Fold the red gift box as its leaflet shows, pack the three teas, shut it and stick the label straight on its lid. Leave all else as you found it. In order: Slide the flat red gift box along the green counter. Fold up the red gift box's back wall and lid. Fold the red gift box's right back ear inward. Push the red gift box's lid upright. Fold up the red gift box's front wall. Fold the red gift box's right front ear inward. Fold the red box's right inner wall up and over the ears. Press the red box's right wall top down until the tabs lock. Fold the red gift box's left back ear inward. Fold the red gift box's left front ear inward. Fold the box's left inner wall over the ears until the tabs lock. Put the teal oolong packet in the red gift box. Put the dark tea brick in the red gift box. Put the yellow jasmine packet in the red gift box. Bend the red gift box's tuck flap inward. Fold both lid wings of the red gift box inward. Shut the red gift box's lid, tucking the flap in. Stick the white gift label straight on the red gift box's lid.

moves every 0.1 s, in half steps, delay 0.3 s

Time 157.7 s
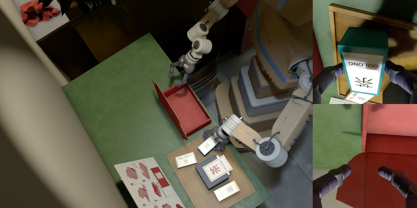C569 R469880419440573467551502414039t500472646i500528647e525856496 L509911345460591488564518426048t500533646i500468646e562817315

L490406499500506500500
L471428494498514499500
L467452511498520499500e489472507
L480474546500520500500e474484518
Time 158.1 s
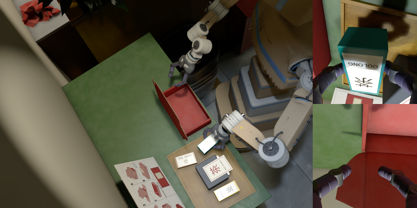C569 R469880418440573466551502414039t500472646i500528647e525856496 L509899346460591488564519426048t500532646i500468646e563810314

L478486581499516502500e447490541
L459494604499508502500e414494571
L443498614
L439500616
